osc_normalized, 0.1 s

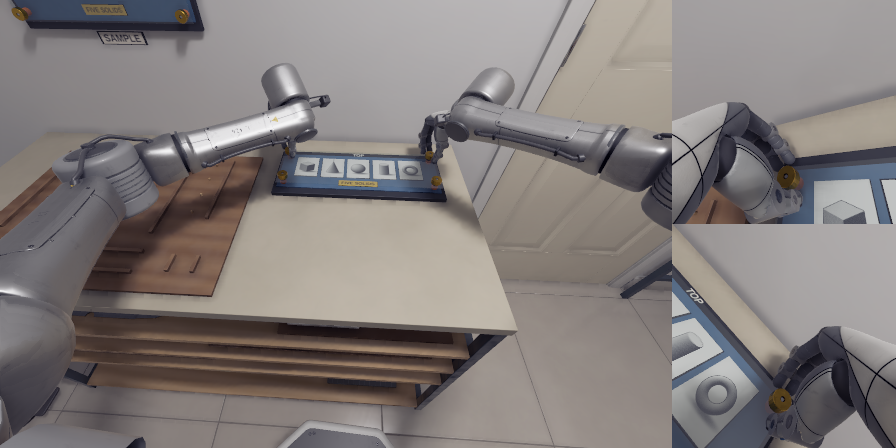R 823 -174 46, 0 -1 -100, 94 33 -1, 29, tips 15 28 134, 26 73 135, 6 73 135, -11 44 71. L 805 209 49, 0 -2 -100, -86 -51 1, 29, tips 15 -28 134, 25 -73 135, 7 -73 135, -11 -43 71. Base. Camera 135 8 507, 66 7 -75, 11 -99 0

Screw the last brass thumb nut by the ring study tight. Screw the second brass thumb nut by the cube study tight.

[0.001, -0.002, 0.001, -0.005, 0.003, 0.252, 0.55, 0.005, 0.021, 0.000, 0.000, -0.019, 0.000, 0.000, -0.015, 0.000, 0.000, 0.000, 0.000, 0.000, 0.000, 0.000, 0.003, 0.004, 0.261, 0.59, 0.003, -0.016, 0.000, 0.000, 0.016, 0.000, 0.000, 0.013, 0.000, 0.000, 0.000, 0.000, 0.000, 0.000, 0.000]
